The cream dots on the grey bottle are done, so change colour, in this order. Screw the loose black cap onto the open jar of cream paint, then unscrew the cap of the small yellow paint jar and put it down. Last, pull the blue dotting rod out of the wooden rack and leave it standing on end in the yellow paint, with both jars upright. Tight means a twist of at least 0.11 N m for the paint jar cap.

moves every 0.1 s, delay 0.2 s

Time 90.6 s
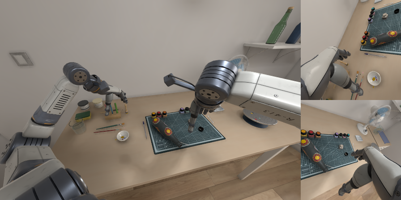C534 R543570319499600499553501585096t515488623i521606624m504606625r487607622l472604602e584528255 L459577346499600500447500415096t515512623i521394624m504394625r487393622l472396602e410572290

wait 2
Ri501500500r500489501l500498501
Ri502500500m501500500r500458494l502476507
Rm502500500r502436467l506446496
Rm502500500r503447447l507438468
Ri501500500r502475452l504460454
hold
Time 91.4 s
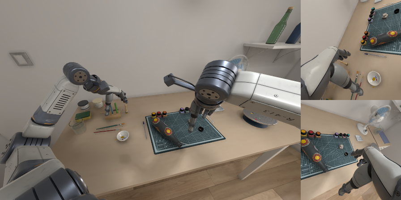C534 R543570319499600499553501585096t515488623i523605624m505606625r488552605l476565606e584528255 L459577346499600500447500415096t515512623i521394624m504394625r487393622l472396602e410572290

Rl501500485 L500500500
Rr500500498l501500497
Rl501500498 Lm500502500
Li498500500m500519499r500511501l500502501
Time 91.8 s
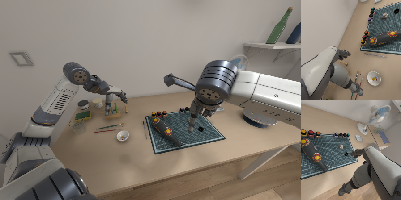C534 R543570319499600499553501585096t515488623i524605624m506606625r490540567l478539563e584528255 L459577346499600500447500415096t515512623i521394624m504394625r487393622l472396602e410572290

Rr500500499l500500498 Li496500500m500544485r500542494l502524507
Rl500500498 Li495500500m501556462r502564467l506554496
Li496500500m502543456r503553448l507562468
Lm502520467r502525452l504540454
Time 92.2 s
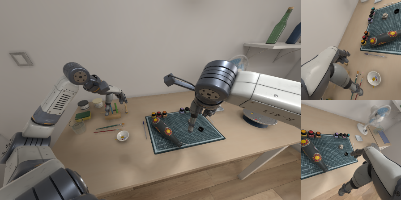C534 R543570319499600499553501585096t515488623i524605624m506606625r490540566l478539561e583528255 L459577346499600500447500415087t515512623i518395624m504426618r487420621l473409608e410572290

Lm501505486
Lm501501493l501500485
Lm500500495r500500498l501500497
Lr500500499l501500498
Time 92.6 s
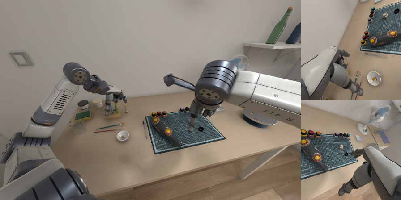C534 R543570319499600499553501585096t515488623i524605624m506606625r490540566l478539560e583528255 L459577346499600500447500415072t515512623i515395624m506457579r490460568l478461564e410572290

R498501499500501502500
R494503498499501506500 Ll500500498
R489505496498502510500e503501498 Ll500500498
R486507494498504513500e503500497
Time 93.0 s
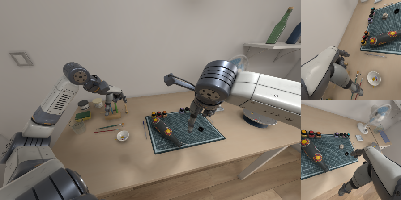C534 R542570319497600499554502584096t515488623i524605624m506606625r490540566l478539560e584529255 L459577346499600500447500415072t515512623i515395624m506457574r490460566l479461562e410572290

R482507492497505517500e505502497
R477507490496506521500e506504497
R473505488494509525500e507504496
R470503486492511528500e507506496
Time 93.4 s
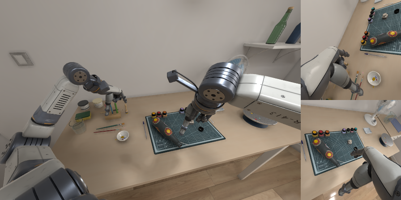C534 R534573316474597496556518580096t515488623i524605624m506606625r490540566l478539560e585529254 L459577346499600500447500415072t515512623i515395624m506457574r490460566l478461560e410572290

R468499484490513530500e508506495
R466495482487515533500e509506494
R466489481483518535500e510507493
R467483481479520537500e510508493
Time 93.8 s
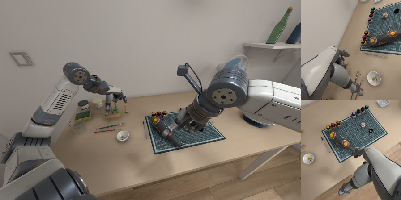C534 R519573309435576492554553565096t515488623i524605624m506606625r490540566l478539560e588532253 L459577346499600500447500415072t515512623i515395624m506457574r490460566l478461560e410572290

R469477482476522538500e511510492
R472472484471524539500e510509492
R477467487466524539500e510508491
R484464491463524538500e510509491
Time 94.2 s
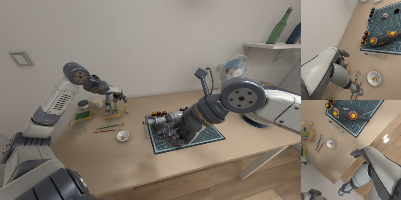C534 R504562301404527502527593525096t515488623i524605624m506606625r490540566l478539560e593535250 L459577346499600500447500415072t515512623i515395624m506457574r490460566l478461560e410572290

R490462494458524538500e511511490
R496462498453523538500e510511490
R502465503450522538500e510511489
R508469506448520538500e510511488
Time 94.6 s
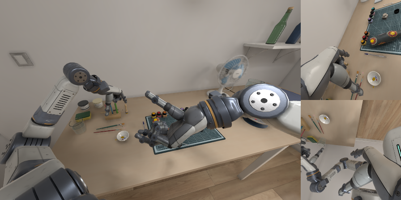C534 R498545299409483537470589466096t515488623i524605624m506606625r490540566l478539560e597538246 L459577346499600500447500415072t515512623i515395624m506457574r490460566l478461560e410572290

R514473509446518537500
R517480511446515536500
R519486512445513536500
R521492512445511535500
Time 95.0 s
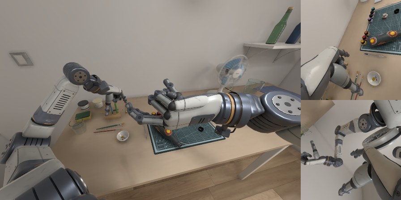C534 R503532304436487576423515438096t515488623i524605624m506606625r490540566l478539560e601542241 L459577346499600500447500415072t515512623i515395624m506457574r490460566l478461560e410572290

R522498511446509535500
R521503509449508534500
R520507508451508533500
R518511506453507531500
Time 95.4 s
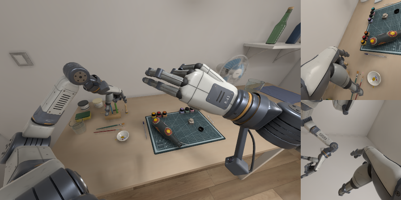C534 R513532310447525581430433475096t515488623i524605624m506606625r490540566l478539560e605546235 L459577346499600500447500415072t515512623i515395624m506457574r490460566l478461560e410572290

R516514504455506529500
R514516502458506528500
R512516500463505525500
R511516499466505523500
